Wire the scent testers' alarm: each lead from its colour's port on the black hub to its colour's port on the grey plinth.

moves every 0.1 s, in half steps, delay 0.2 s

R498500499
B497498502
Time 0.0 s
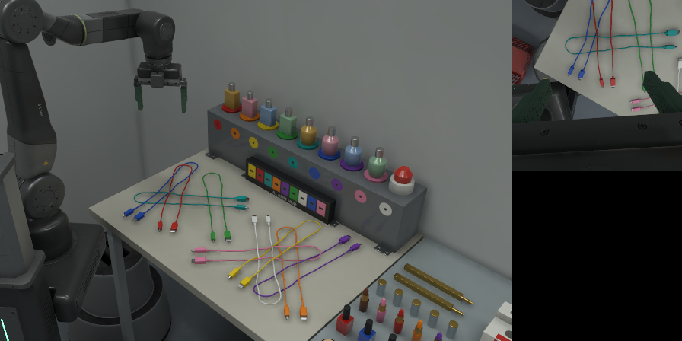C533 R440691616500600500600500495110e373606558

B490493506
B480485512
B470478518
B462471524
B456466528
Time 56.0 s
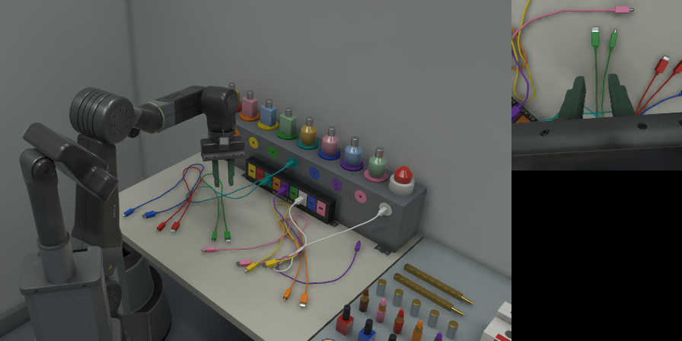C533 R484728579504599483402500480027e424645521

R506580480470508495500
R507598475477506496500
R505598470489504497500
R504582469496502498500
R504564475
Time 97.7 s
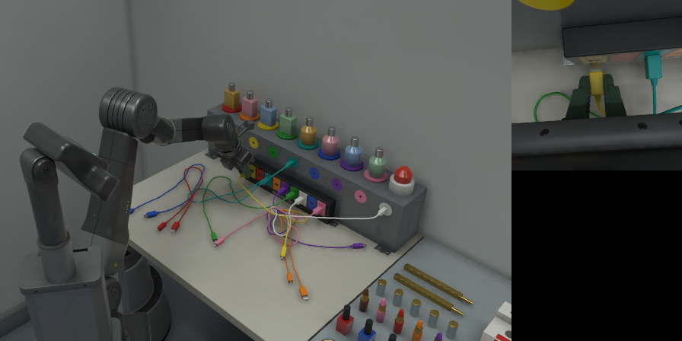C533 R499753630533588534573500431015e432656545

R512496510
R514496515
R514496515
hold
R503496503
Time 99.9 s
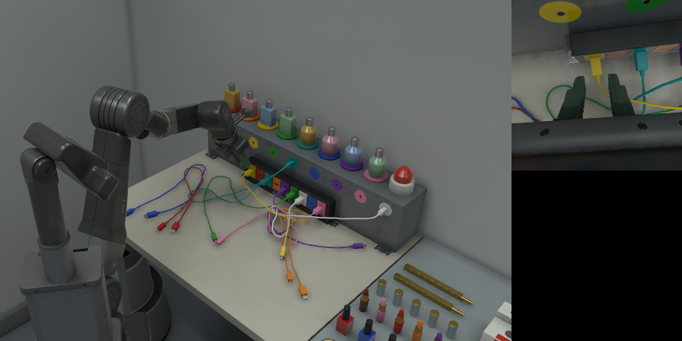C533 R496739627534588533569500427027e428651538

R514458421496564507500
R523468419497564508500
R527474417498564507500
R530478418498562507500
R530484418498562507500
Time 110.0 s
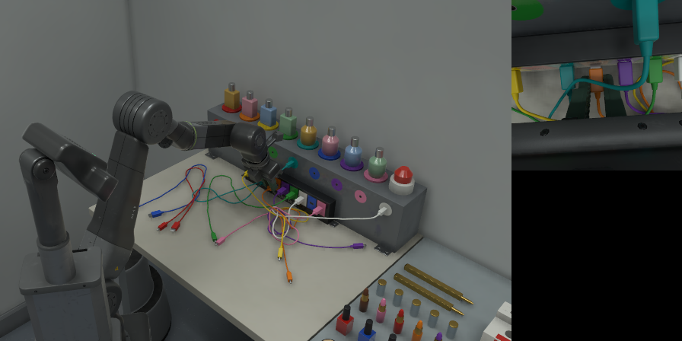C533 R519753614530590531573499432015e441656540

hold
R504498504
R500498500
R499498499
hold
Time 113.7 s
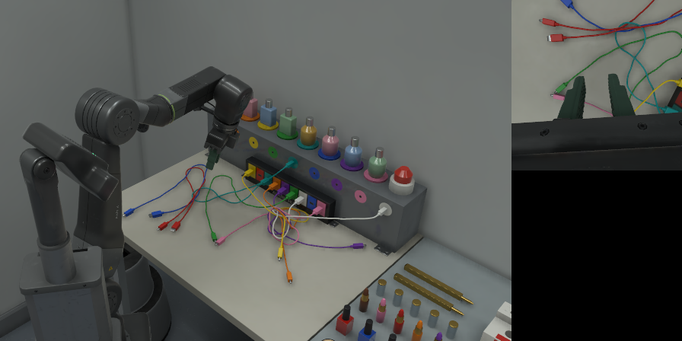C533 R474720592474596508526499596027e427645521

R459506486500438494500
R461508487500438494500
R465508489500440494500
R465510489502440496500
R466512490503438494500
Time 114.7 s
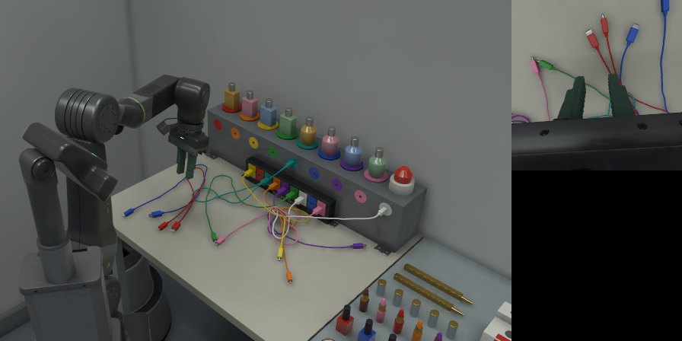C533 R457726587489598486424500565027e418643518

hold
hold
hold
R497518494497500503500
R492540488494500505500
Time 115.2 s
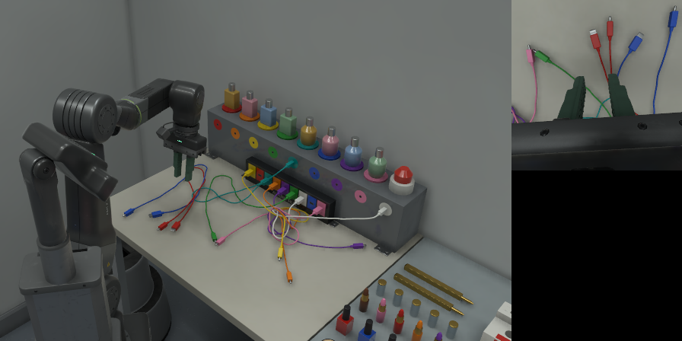C533 R456728586491599486416500554027e417643518

R489564483493500504500
R485580478493500504500
R484590477
R485588478
R488574481
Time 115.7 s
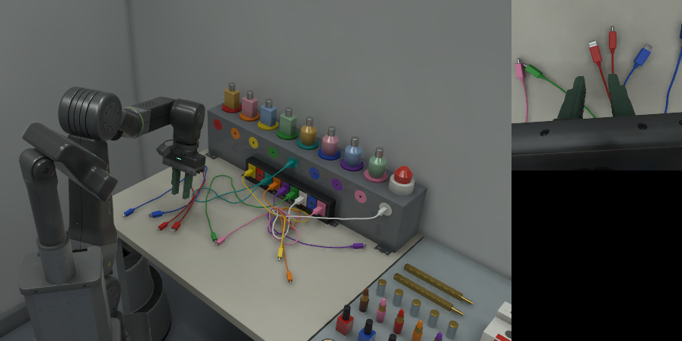C533 R453743583488597480416500554027e418644522

R492556486
R493542490
R495534491
R496524493
R496516496
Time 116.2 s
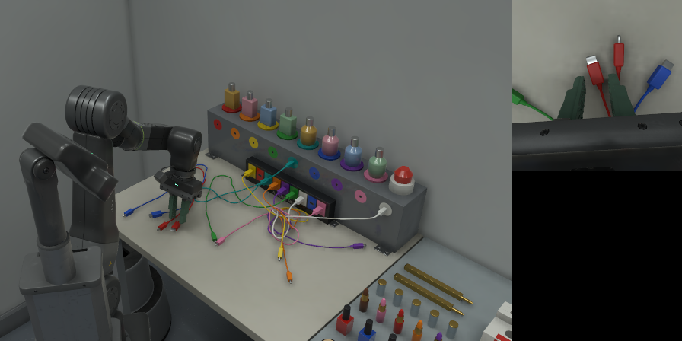C533 R451760579488597480416500554027e420646527

R497508497
hold
hold
R499498499500500500473
hold
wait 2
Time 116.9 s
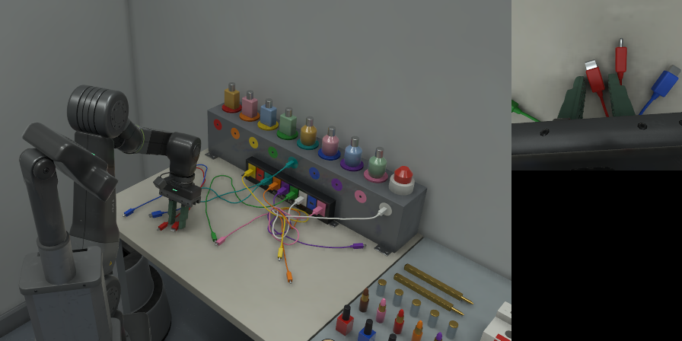C533 R451763578488597480416500554027e420647529

hold
hold
hold
hold
R501480501
R504454504
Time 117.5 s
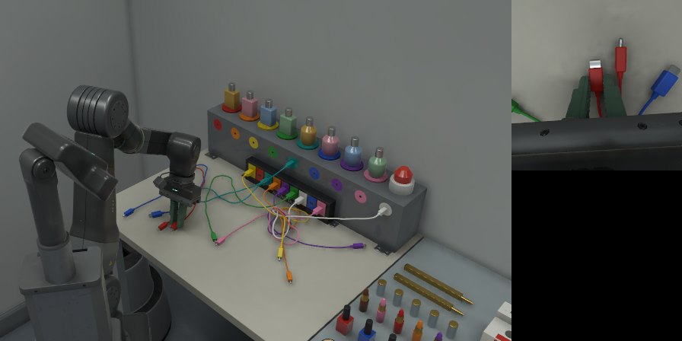C533 R451763578488597480416500554015e420646529

R511420512
R518394519
R529390525500510500500
R534400528500522500500
R534424528499538501500
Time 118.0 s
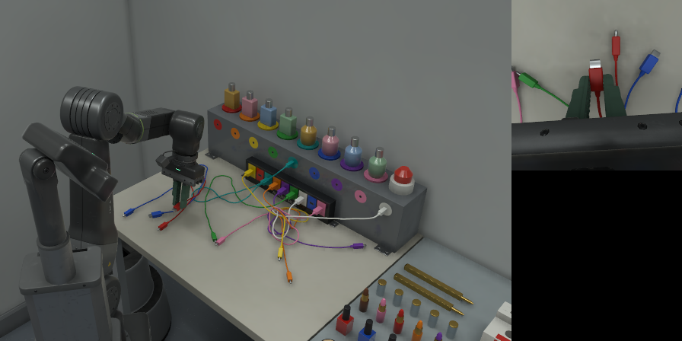C533 R454745582488597481416500554015e419645523

R530446526499554501500
R528462524500562500500
R525470521500562500500
R525476518500562500500
R525480518500562500500
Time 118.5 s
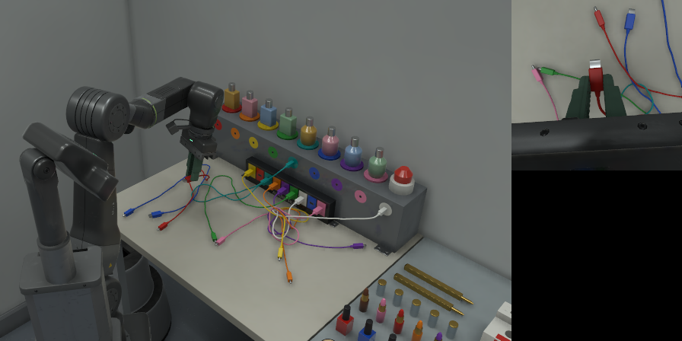C533 R462728589480597488447500585015e422645523

R523484519500562500500
R522486518500562500500
R522490518500562500500
R524492516501562499500
R521494516501562499500
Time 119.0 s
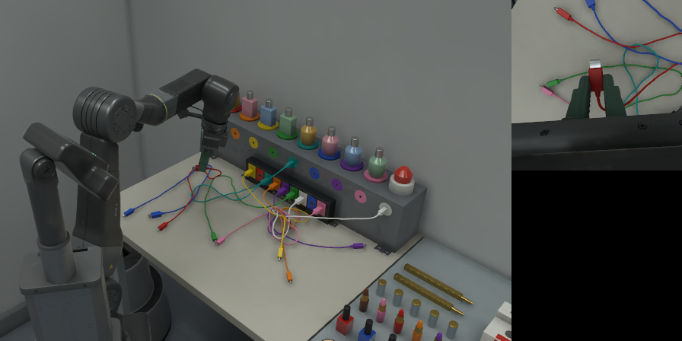C533 R469724594476597500501500600015e425646524

R521494516500562500500
R521496516500562500500
R524500516500562500500
R521502516501562499500
R521504516501562499500
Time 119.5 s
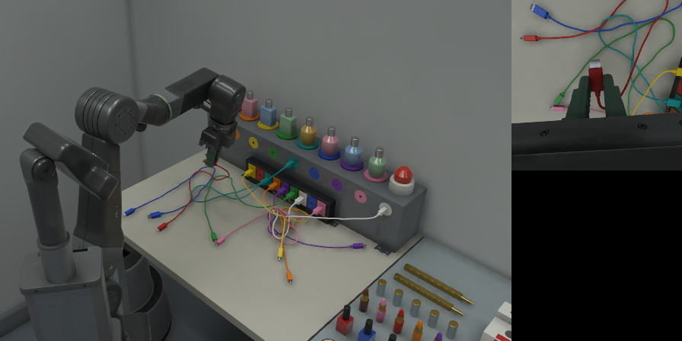C533 R475723599480597513555500583015e426646523

R521504516500562500500
R521506516500562500500
R522510518500562500500
R522510518501562499500
R522512518501564499500
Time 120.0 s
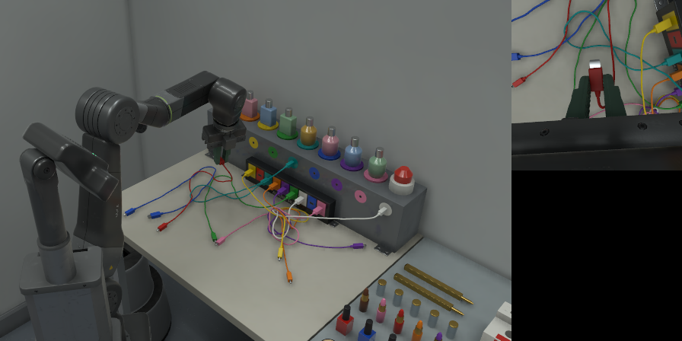C533 R482725604491597522592500540015e427646523

R522514518501564499500
R522520518500562500500
R523522519501562501500
R525526521501562499500
R526532519501562499500
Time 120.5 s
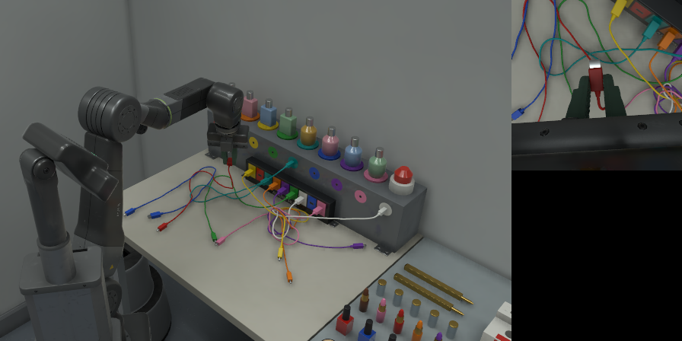C533 R488729609504597524599500483015e427647526

R528542521500562500500
R530550524500558500500
R533568529501540499500
R530580529501518499500
R522566521
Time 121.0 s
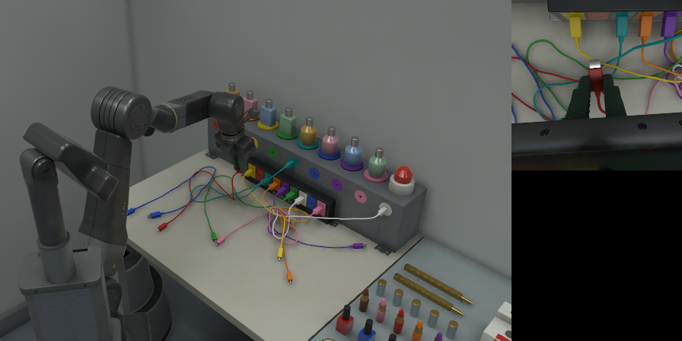C533 R496740615516597518576499435015e431651536

R512540510
R504516502
hold
hold
R505498506
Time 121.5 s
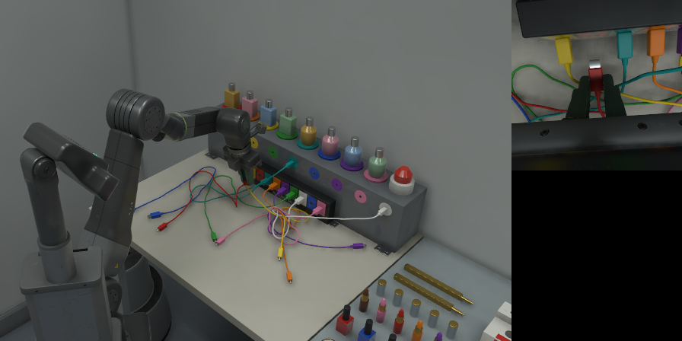C533 R501753619517597518573500432015e436656545

R514498515
R518500519
R515498516
R512496513
R510498510
R510498507
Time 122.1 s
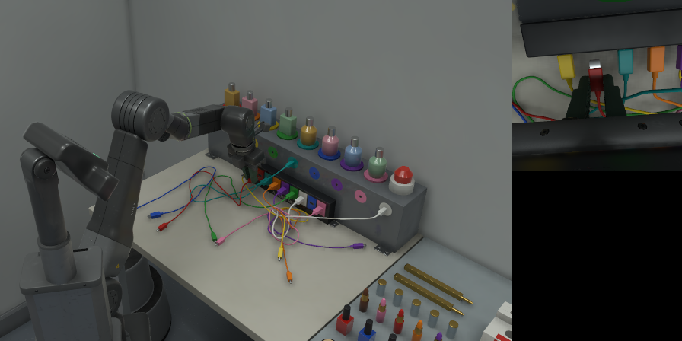C533 R504753623517597518573500432015e439659548

R511496509
R514498515
R516498518
R515498516
hold
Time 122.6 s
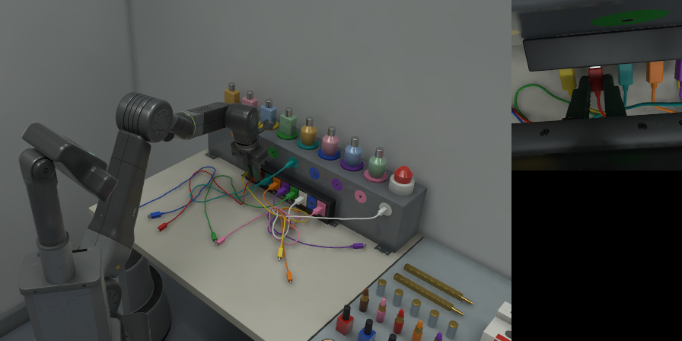C533 R506753625516597517573499432015e441661551

R504498504
R500498500
R499498499503500497500
hold
hold
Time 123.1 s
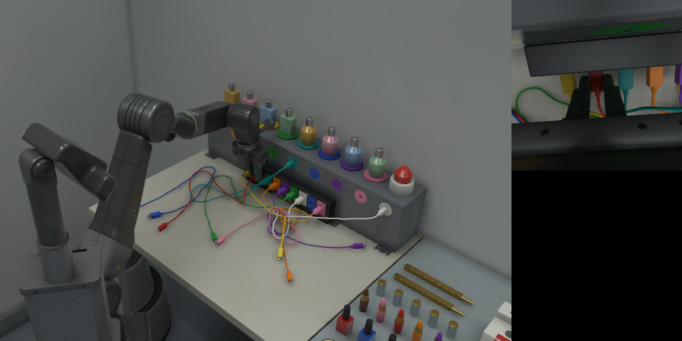C533 R507753626517597517573500431015e441662551

R500498500501500499512
hold
hold
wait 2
R497496497
R496486496
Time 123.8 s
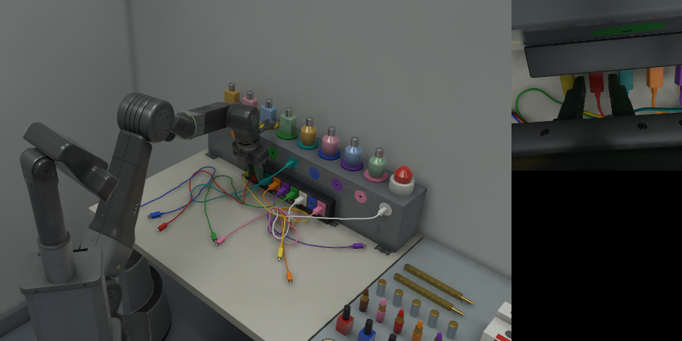C533 R507753626517597518573500431027e441661551

R493468493
R488436487500496500500
R481402480500490500500
R471392475500476500500
R463408472499456501500
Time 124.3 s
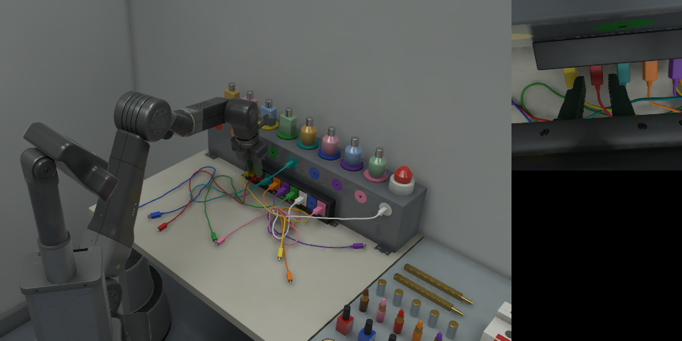C533 R506747625517597518573500432027e439659548

R457430472499440501500
R451448471499436501500
R449460471497436500500
R447470473497436500500
R446478474499438501500
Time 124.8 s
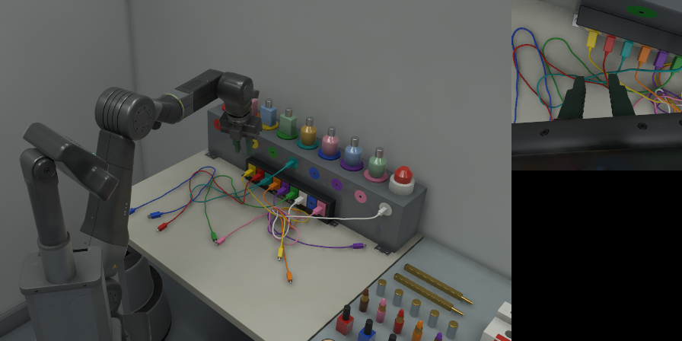C533 R496725618508597522594500467027e432651535

R446482474497438500500
R444486473497436500500
R444490473497436500500
R444494473497438500500
R444496475499438499500
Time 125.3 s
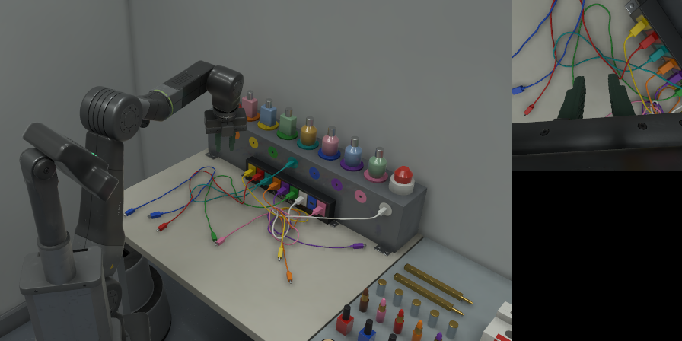C533 R482719611495598521597499525027e427647528

R446498474499436499500
R446502474499436499500
R447506476497436500500
R447506476499438499500
R448508477499438499500
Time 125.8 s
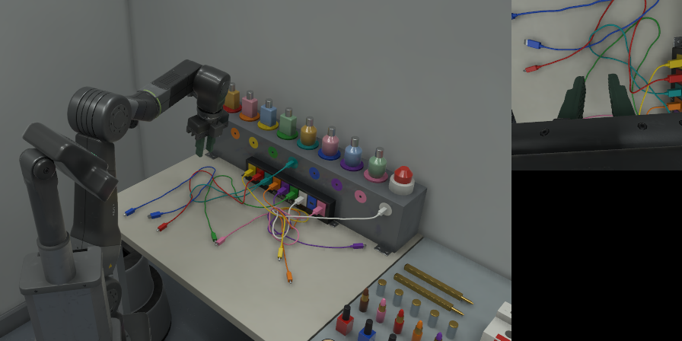C533 R468719605486598514567499574027e422645523

R448510477499436499500
R453514479499436499500
R455516479499438499500
R458520482499438499500
R462522483501436499500
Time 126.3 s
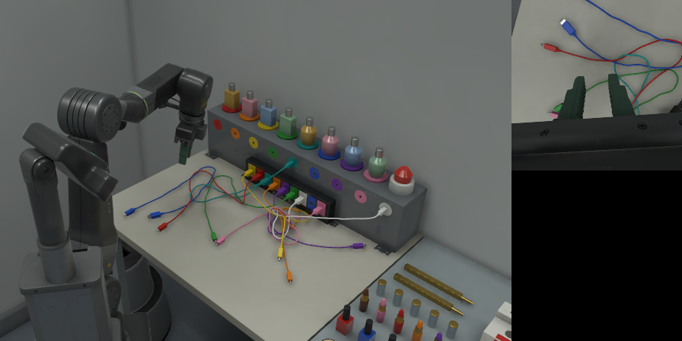C533 R455722599482598503515500599027e418644519

R472522488501446499500
R485518492500462500500
R494510497500478500500
R499504499500490500500
hold
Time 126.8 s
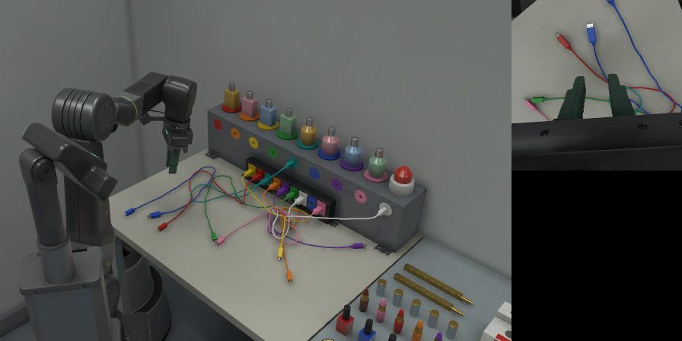C533 R447727596484599494466500594027e416643519

hold
hold
R494512497495500510509
R492530494491498520500
R485560490488496528500
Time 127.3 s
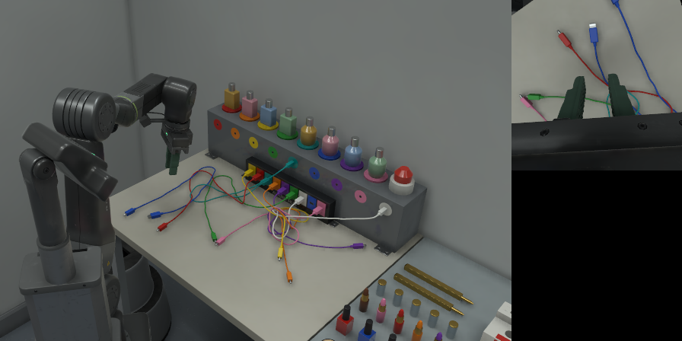C533 R446728595484598493461500592027e416643520

R476582486488496531500
R469596485492498521500
R468596483495500510500
R468578483
R476560486
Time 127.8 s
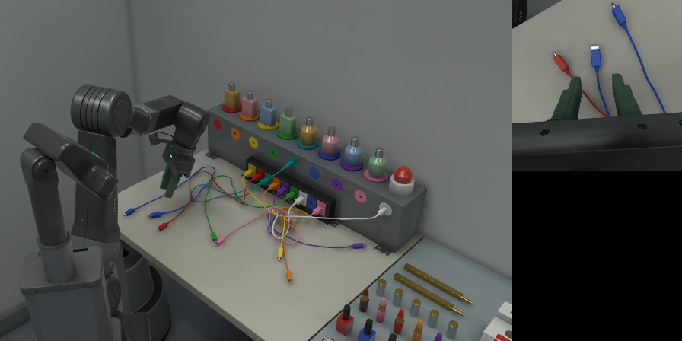C533 R441748593464592484459500591036e421647531

R482542489
R486532494
R489522494
R493514496
R496506496
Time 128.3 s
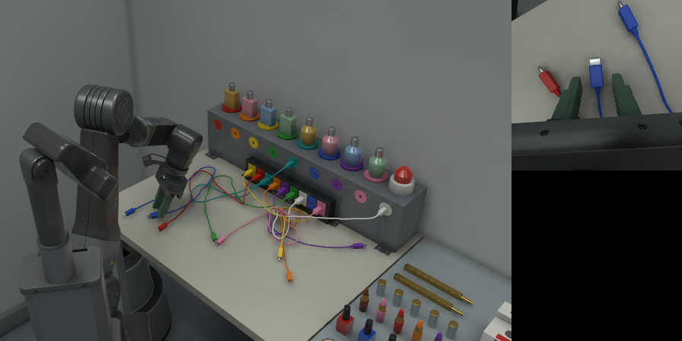C533 R436762590463591483459500591036e422649536

R499502499
hold
R499498499500500500464
hold
hold
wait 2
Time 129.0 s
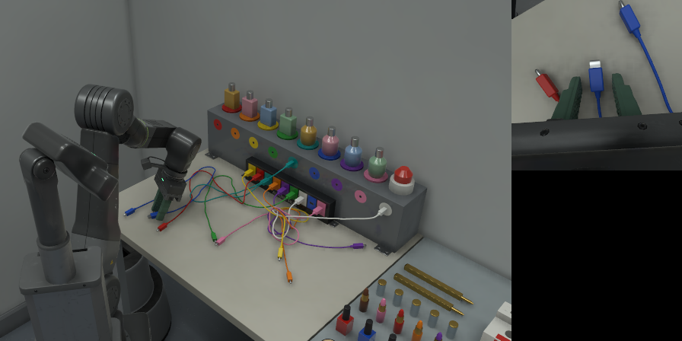C533 R435763590463591483459500591036e422650537

hold
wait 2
R503480500
R513454502
R531420501
R548398499500502500500
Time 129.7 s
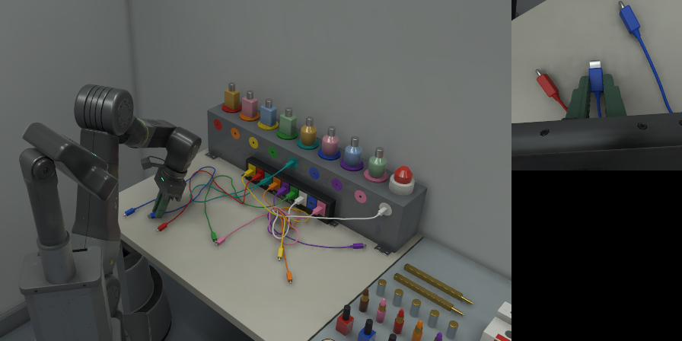C533 R435762590463591483459501591015e422649536

R565392494500512500500
R577404488500526500500
R581424487500542500500
R578442487500556500500
R573458487500564500500
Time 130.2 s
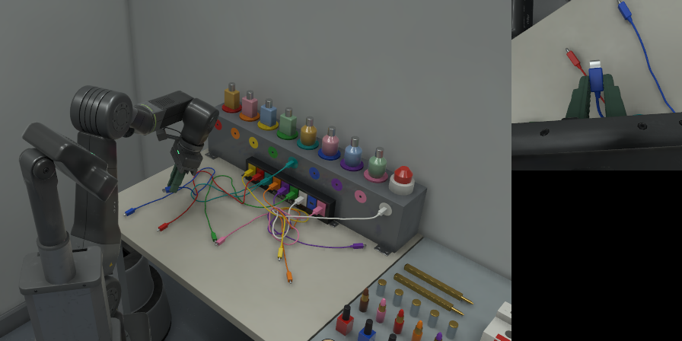C533 R449738589462592487468500595015e423646527

R568468485500566500500
R566476485500564500500
R564480487500564500500
R563484488500564500500
R563488488501564499500
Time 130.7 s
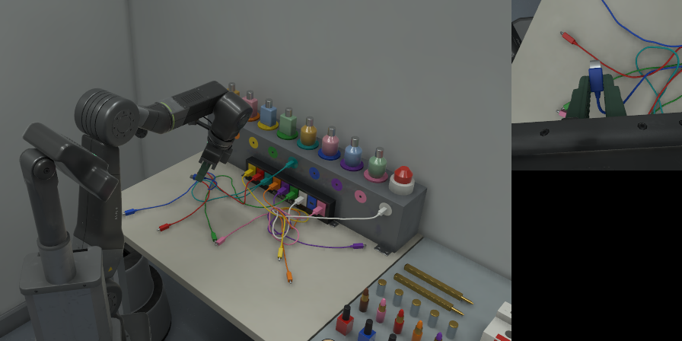C533 R469727586460591510524500597015e427645519

R560494488501564499500
R560496488500564500500
R560498491500564500500
R560502491500564500500
R558504489501564499500
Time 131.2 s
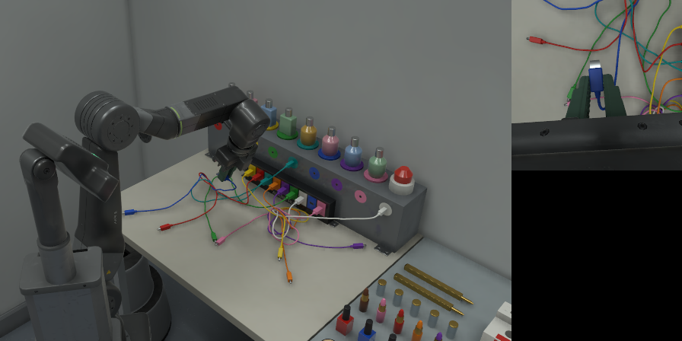C533 R486724583472591531574500567015e429644514

R560508488500564497500
R560512491499564499500
R561514495500564500500
R561518495500564500500
R562522494500566500500
